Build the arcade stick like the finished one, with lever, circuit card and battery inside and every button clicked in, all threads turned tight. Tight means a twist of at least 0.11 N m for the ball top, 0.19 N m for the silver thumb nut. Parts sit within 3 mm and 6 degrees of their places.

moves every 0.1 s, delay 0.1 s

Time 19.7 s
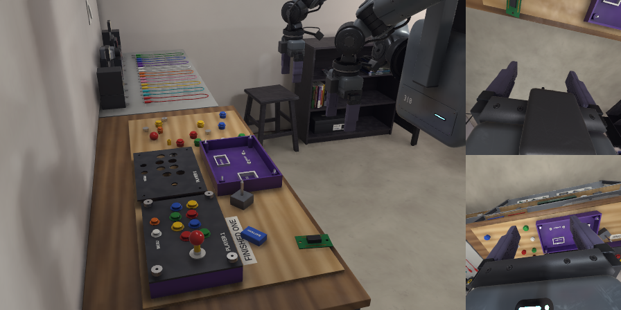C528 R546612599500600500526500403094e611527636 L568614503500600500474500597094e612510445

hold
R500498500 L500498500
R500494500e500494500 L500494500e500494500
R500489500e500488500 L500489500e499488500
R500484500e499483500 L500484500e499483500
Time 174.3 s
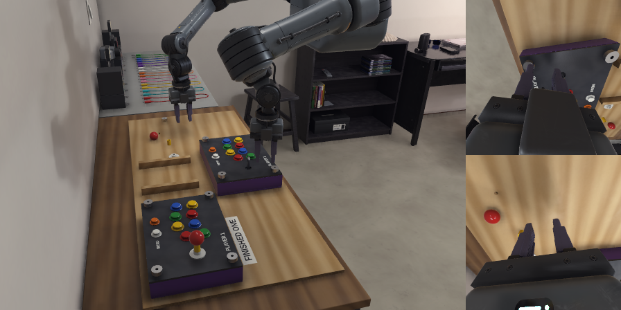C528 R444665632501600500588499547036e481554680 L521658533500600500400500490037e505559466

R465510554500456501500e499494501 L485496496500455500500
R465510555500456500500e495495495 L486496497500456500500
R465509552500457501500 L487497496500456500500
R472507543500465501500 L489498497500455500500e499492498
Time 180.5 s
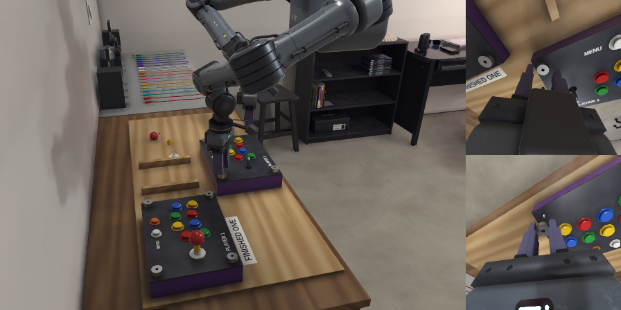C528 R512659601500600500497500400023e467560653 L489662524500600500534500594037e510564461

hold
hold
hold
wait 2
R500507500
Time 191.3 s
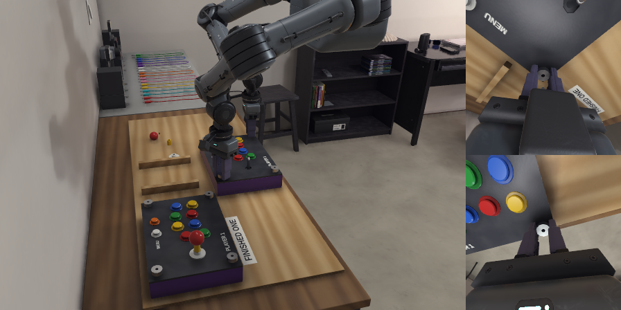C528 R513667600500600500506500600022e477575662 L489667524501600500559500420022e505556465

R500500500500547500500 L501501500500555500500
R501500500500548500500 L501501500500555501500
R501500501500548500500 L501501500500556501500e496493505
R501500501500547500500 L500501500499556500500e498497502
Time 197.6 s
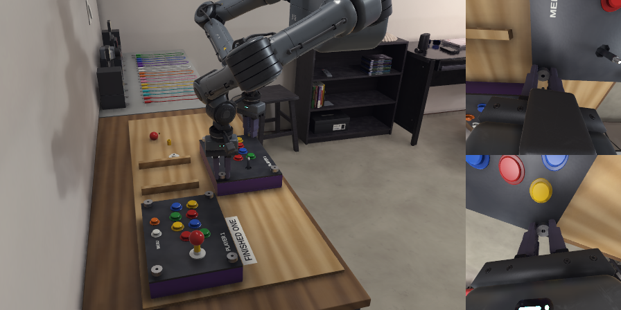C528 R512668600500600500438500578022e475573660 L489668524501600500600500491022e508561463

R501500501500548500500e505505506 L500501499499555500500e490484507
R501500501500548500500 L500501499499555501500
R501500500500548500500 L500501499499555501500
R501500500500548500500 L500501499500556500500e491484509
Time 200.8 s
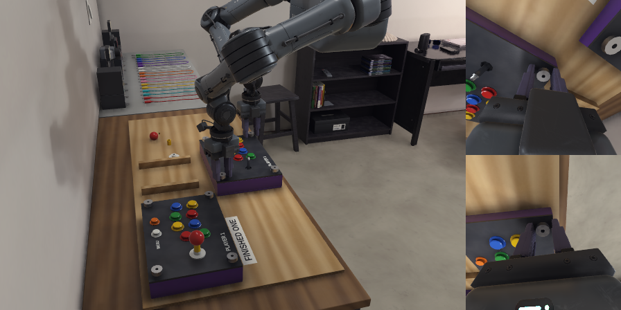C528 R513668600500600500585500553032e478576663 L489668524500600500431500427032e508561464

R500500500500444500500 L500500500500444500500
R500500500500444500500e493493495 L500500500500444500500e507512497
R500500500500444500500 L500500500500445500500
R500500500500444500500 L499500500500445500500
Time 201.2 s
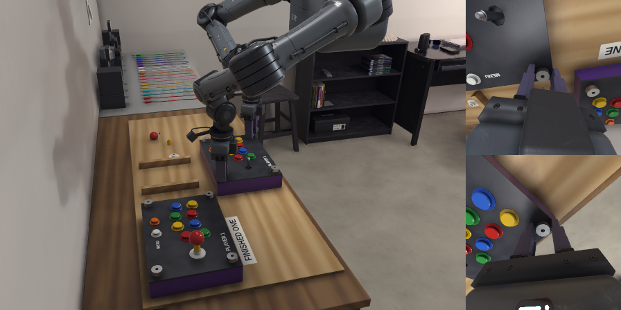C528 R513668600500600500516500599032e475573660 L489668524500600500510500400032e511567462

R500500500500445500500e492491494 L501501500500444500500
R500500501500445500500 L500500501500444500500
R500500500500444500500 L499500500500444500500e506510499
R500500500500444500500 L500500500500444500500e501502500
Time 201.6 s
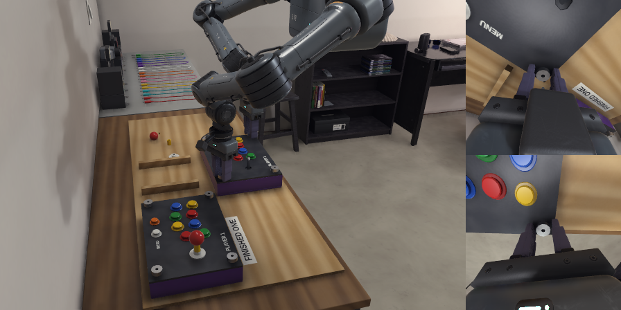C528 R513668601500600500436499577032e472570657 L489668524501600500582500442032e515572461

R500500500500444500500 L500500500500444500500e501501500
R500500500500444500500 L500500500500444500500e499499500
R500500500500444499500e498497499 L501501500500444500500e500501500
R500500500500444499500 L500499500500444500500e501501500
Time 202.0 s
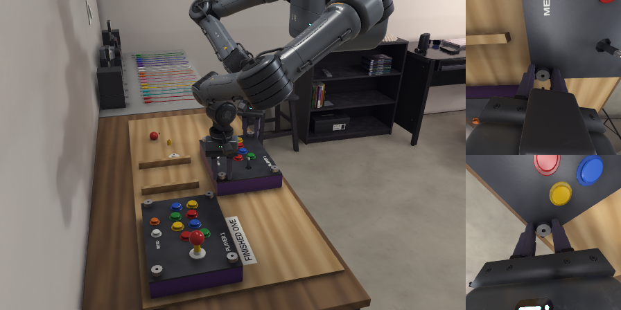C528 R513668600500600500400500502032e470567654 L489668524500600500597500524032e515573461

R500500500500448500483 L500500501500448500483e500499500
R499500499500468500500 L499500500500468500500
R500500500500489500500
hold
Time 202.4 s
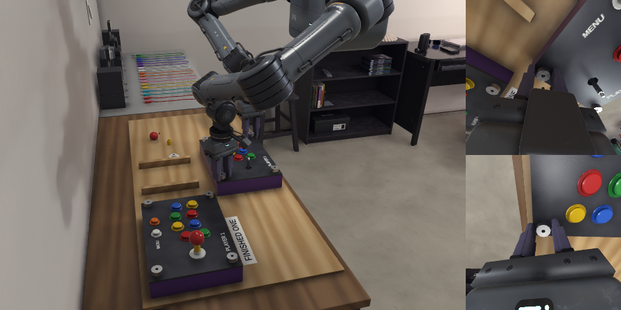C528 R513668600500600500412500453032e469565652 L489668524500600500574500568023e515573461

L500500500500500500500
hold
L500500500500500500492
hold
R501500500500500500492
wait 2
R501500500500523500500 L500500500500520500500
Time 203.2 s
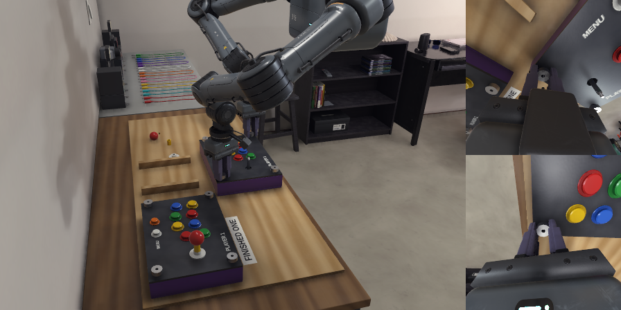C528 R512668600500600500412500453022e469565652 L489668524500600500574500568022e515573461

R501500500500546500500 L500500500500540500500
R501500500500554500500 L500500500500546500500e492488502
R501500500500555500500 L500500500500546500500
R501500500500555500500 L500500500500547500500
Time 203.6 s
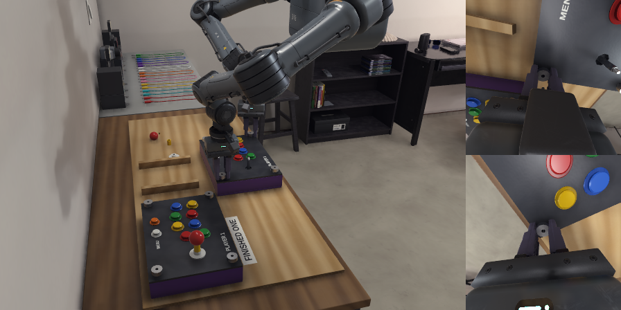C528 R513668600500600500407500536022e472569656 L489668524500600500600500500022e512568461

R501500500500556500500 L500500500500547500500
R501500500500556500500 L500500500500547500500e492488504
R501500500500555500500 L500500500500547500500
R501500500500555500500e506506507 L500500500500547500500
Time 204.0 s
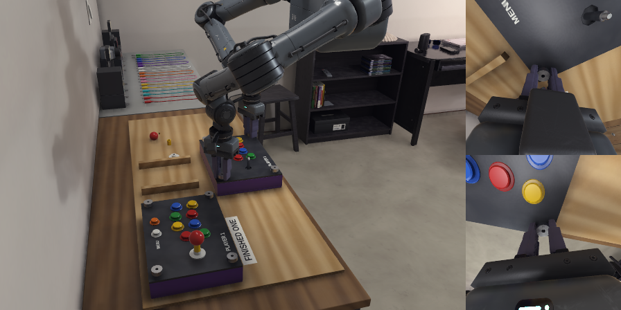C528 R513668600500600500455500589022e475573660 L489668524501600500581500441022e509563463

R501500500500555500500 L500501500500547500500
R501500500500555500500 L500501500500547501500e492486505
R501500500500556500500 L500501500500546501500
R501500500500556500500 L500501500500546500500
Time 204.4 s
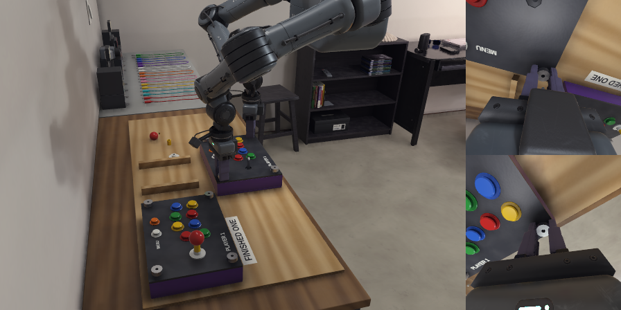C528 R513668600500600500536500593022e478576663 L489668524500600500522500402022e506558465

R501500500500555500500e506505505 L500501500500547500500
R501500500500555500500 L500501500500547500500
R501500500500555500500 L500501500500547501500
R501500500500555500500 L500501500500547501500e496494505
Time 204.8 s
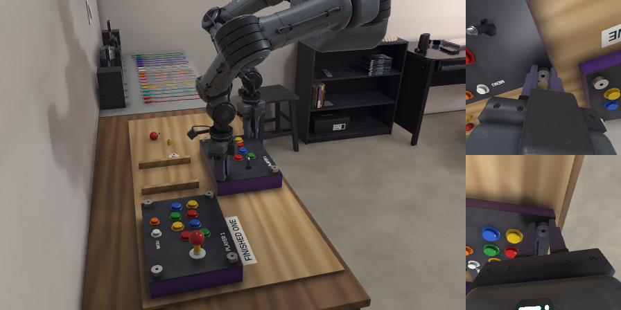C528 R513668600500600500593500536022e481579665 L489668524500600500452500412022e503552468

R501500500500554500500 L500501500499546500500
R501500501500548500500e504504502 L500501500499541500500e499500501
R501500500500543500500e498498498 L500501500500537500500e502504497
R501500500500541500500e495495497 L500501499500536500500
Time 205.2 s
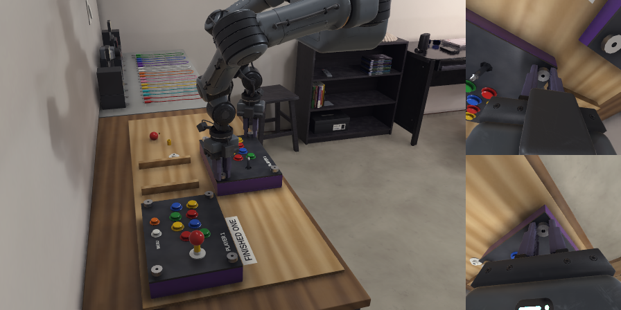C528 R513668600500600500593500464022e482580666 L489668524500600500410500456023e502552468

R501500500500541500500 L501501499500536500500e500498499
R501500500500541500500 L500500499500535501500e502502497
R500500500500538500500 L500500500500532500500
R500500500500524499500 L500500500500520500500
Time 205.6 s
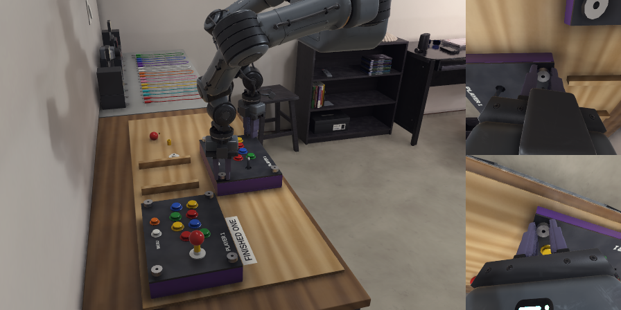C528 R513668600500600500555500416024e483580666 L489668524500600500400500510023e502551469

hold
R500500500500502500500
hold
hold
hold
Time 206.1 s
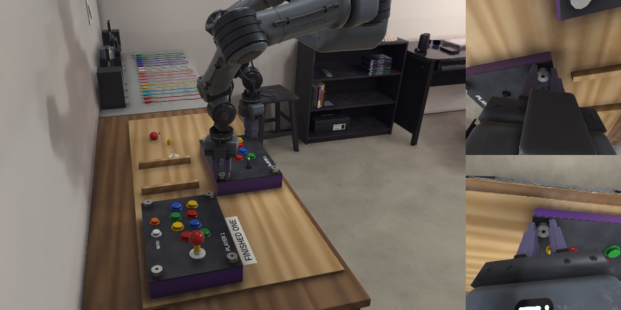C528 R513668600500600500551500414023e483581666 L489668524500600500401500512023e502550469

hold
hold
R499500500
hold
hold
R499500500500500500510 L500500500500500500510
R499500500500500500508 L500500500500500500508
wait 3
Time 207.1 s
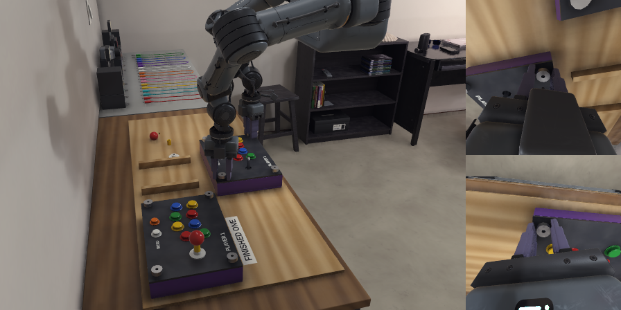C528 R512668600500600500551500414033e483581666 L489668524500600500401500512031e502550469

hold
R498493499500498500500e493493496 L501493499
R494481498500495500500e482481490 L502480498
R479479495500488500500e475470489 L508474488500499500500
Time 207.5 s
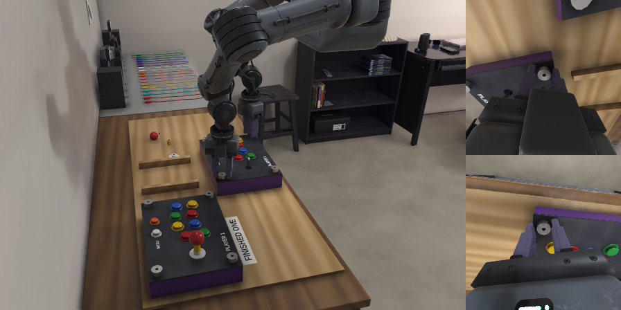C528 R511664600500600500554500416031e480577664 L489664524500600500401500512031e502547468

R459487492500477500500e480469493 L521478474500496500500
R447495488500470500500e487476496 L531485462500494500500e531496455
R443499486500468500500e490482495 L535490457500494500500e540503450
R441500486500467500500e490485491 L537493456500494499500e548505451
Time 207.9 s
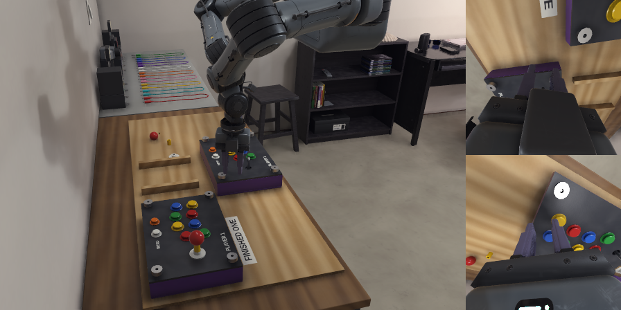C528 R487661595500600500587500450031e473566662 L503656506499600500400499504031e515544450

R441500487500466500500e490487488 L537493455500493500500e558507453
R442502486500466500500e489488484 L536494455500493500509e563505457
R442505486500465500500e489490480 L537494456499494500500e567503462
R443512487500465501500e490495476 L532494462499494500500e561500473
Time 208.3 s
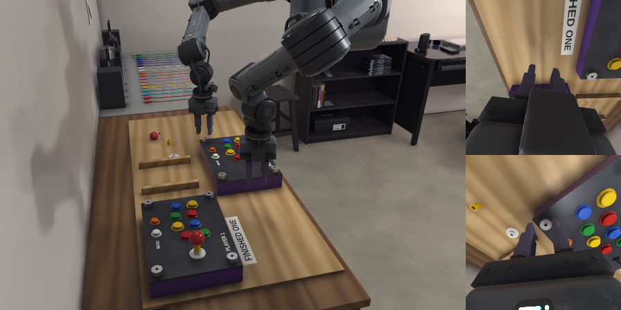C528 R464662589501600500600499494031e468560655 L518654489499600500400499495031e542546430

R448522489500466501500e491501471 L525496471500496499500
R456525491500470501500e493504471 L515498482500497499500
R467521493500477501500 L506499492
R480514496500486500500 L501500499500500500500
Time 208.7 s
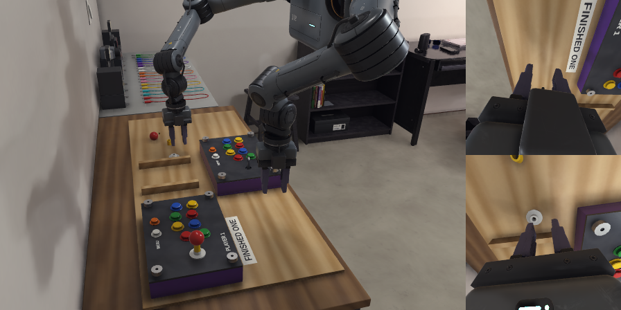C528 R444671585500600500593500537031e465561643 L525652480500600500401500490040e557545425

R493506499500494500500
hold
hold
hold
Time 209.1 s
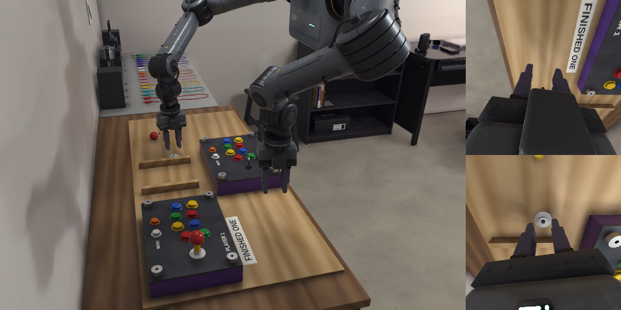C528 R442673585500600500591500542031e465562641 L525652481500600500400500490040e557545425

R500510499
R500520499
R501521500
R500516501500500500481
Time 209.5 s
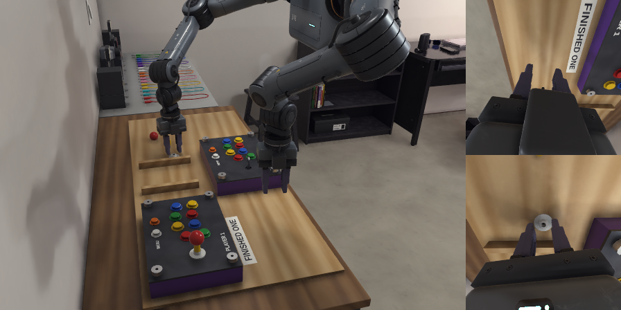C528 R443679584500600500591499542031e466566639 L525652480500600500400500490040e557545425

R500509500
hold
hold
hold
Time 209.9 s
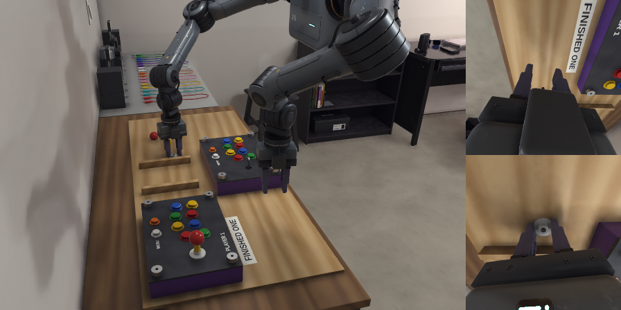C528 R442681584500600500591500542018e466567638 L525652481500600500400500490040e557545425

hold
R501498500
R506484497500500500494
R513470491
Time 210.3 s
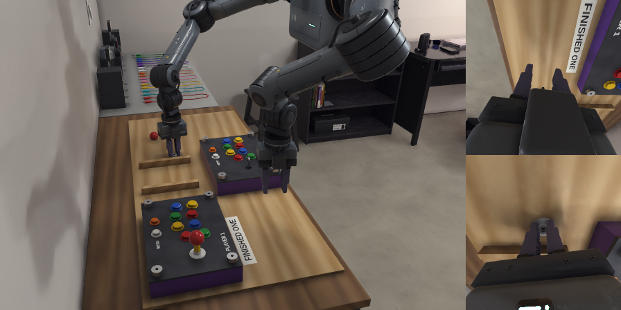C528 R444679584500600500591500542017e466566639 L525652480500600500400500490040e557545425

R528467481e495485501 L499500500
R543471471
R551475466
R553478466
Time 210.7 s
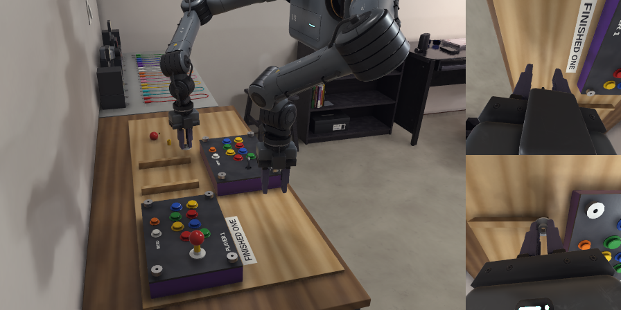C528 R460665572500600500591500542017e464561637 L525652480500600500400500490040e557545425

R553479465
R553479465e497494461
R553479465e496482452
R552479466e499476445
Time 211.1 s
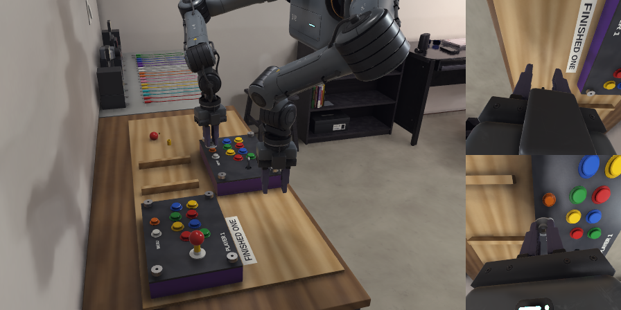C528 R484656557500600500591500542017e463558621 L525652480500600500400500490040e556545425

R553479466e504474441
R551481467e509471440
R540490474e512485453
R527500482e511501471
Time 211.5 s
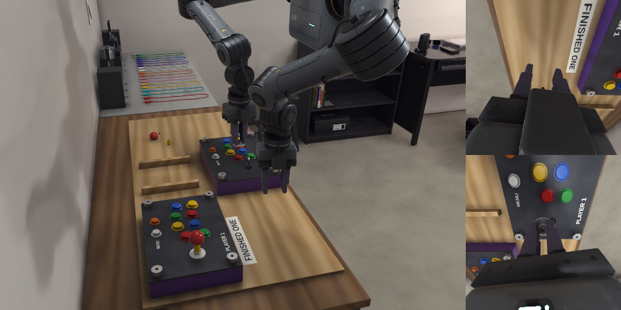C528 R505648543500600500591500542017e466548596 L525652480500600500400500490040e556545425

R515503491e507504485
Re502501496
hold
hold
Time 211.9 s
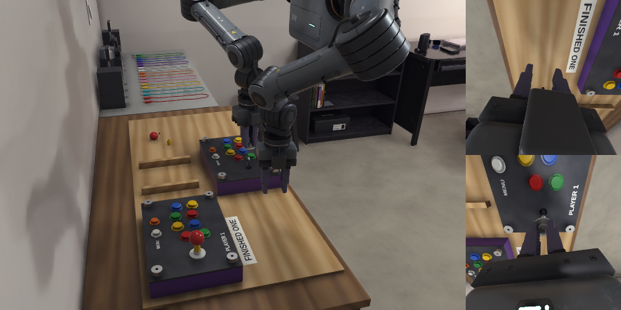C528 R509649541500600500591500542017e468549593 L525652481500600500400500490040e557545425

hold
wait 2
R500509501
R500519502
R500521502
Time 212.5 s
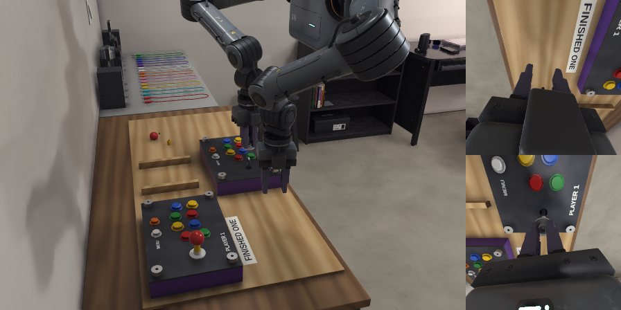C528 R509652541500600500591500542017e468552593 L525652480500600500400500490040e557545425

R500517501
R500513500
R500509500
R500509500
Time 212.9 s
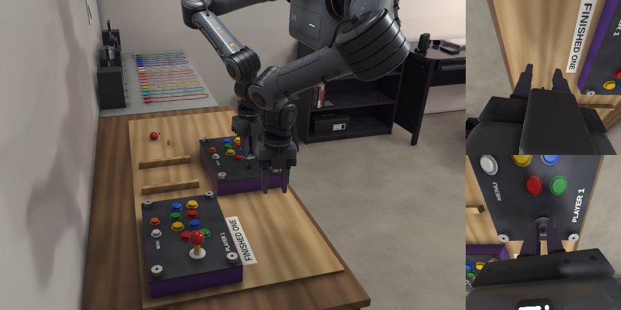C528 R509658542500600500591500542017e469555593 L525652481500600500400500490040e557545425

R500512500
hold
hold
R500498500
R500484500
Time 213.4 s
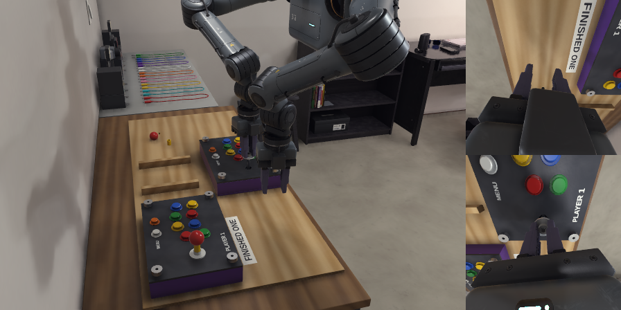C528 R509658542500600500591500542017e469555593 L525653481500600500400500490040e556545425

R500476500
R499478500
R500488500
R500496500
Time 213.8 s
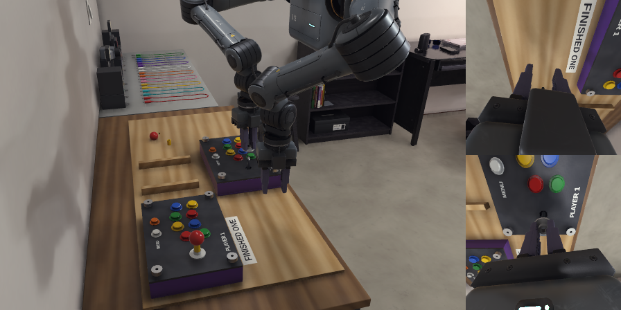C528 R509650542500600500591500542017e467550594 L525652480500600500400500490040e557545425

hold
hold
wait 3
R500509500e502503497
R500518500e503508497
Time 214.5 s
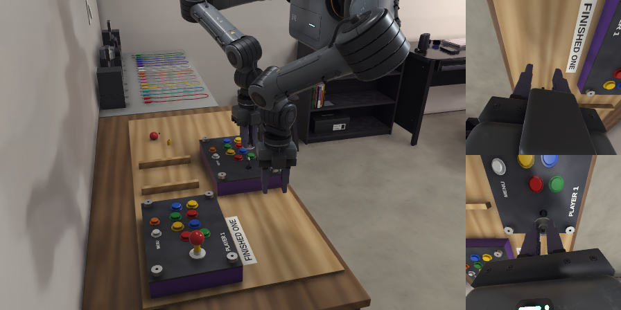C528 R509651542500600500591500542017e468551593 L525652480500600500400500490040e557545425

R501520501
R500517500
R500513500
R500509500
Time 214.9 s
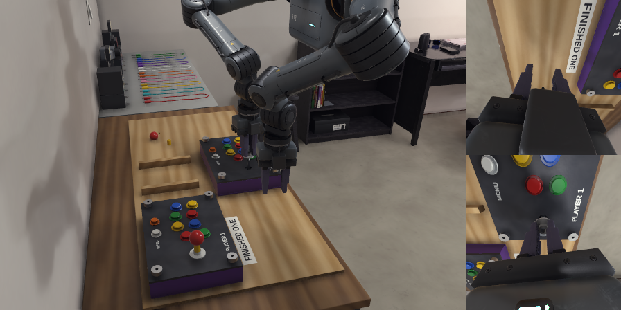C528 R509658542500600500591500542017e469555593 L525652481500600500400500490040e557545425

R500509501
R500512501
hold
hold
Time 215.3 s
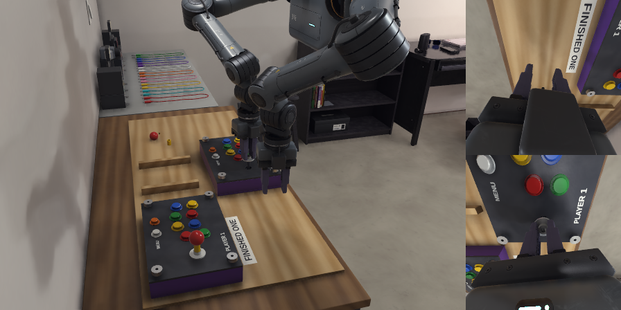C528 R509660541500600500591500542017e469557593 L525652480500600500400500490040e556545425

hold
R500496501
R500487501
R500481500
R500481500
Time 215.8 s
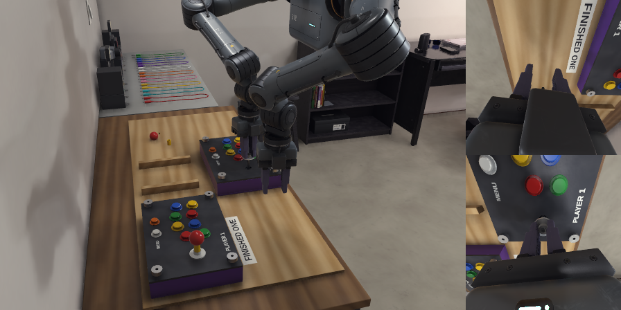C528 R509657542500600500591500542017e468554593 L525652480500600500400500490040e557545425

R500483500
R500486500
R500492500
hold
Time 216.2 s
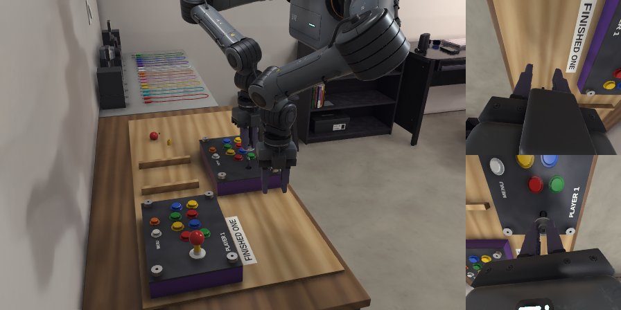C528 R509650542500600500591500542017e467551594 L525652480500600500400500490040e557545425

R500500500
hold
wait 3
R500509499e502502496
R501518498
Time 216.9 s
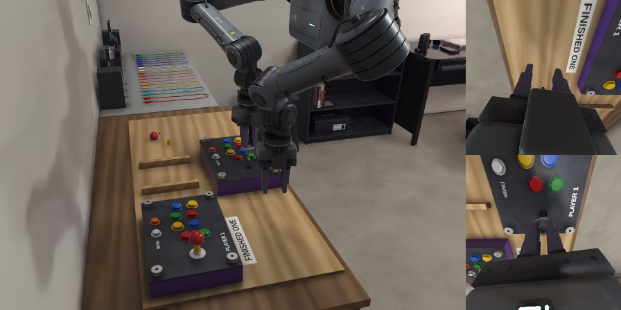C528 R509650542500600500591500542017e468551593 L525652480500600500400500490040e557545425

R501519499
R500516499
R500512499
R500509500
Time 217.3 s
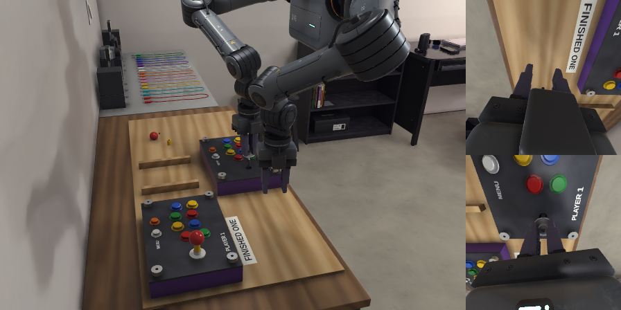C528 R509658541500600500591500542017e469555592 L525652481500600500400500490040e557545425

R500508500
R500507500
R500504500
hold
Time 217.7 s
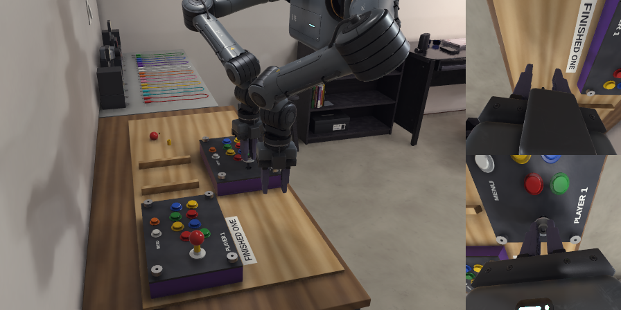C528 R509661541500600500591500542017e470557592 L525652480500600500400500490040e557545425

hold
hold
R500507500
R500514500
